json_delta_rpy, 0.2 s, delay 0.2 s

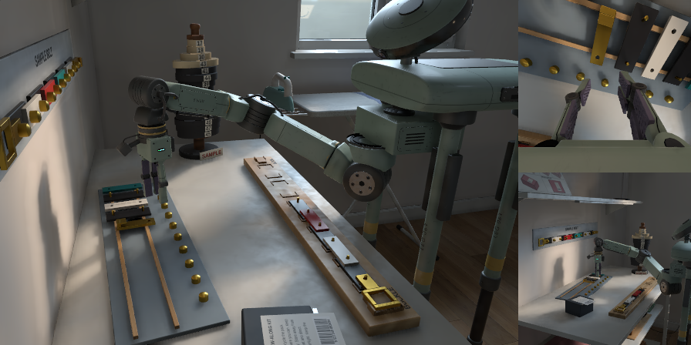R 782 -33 84, -1 0 -100, 36 -93 -1, 46. Base. Camera 809 947 514, -26 -89 -37, -96 27 2

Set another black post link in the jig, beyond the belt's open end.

{"arm": {"position": {"x": 21.7, "y": -8.4, "z": -9.9}, "rotation": {"roll": 0.0, "pitch": 0.1, "yaw": -5.3}}}
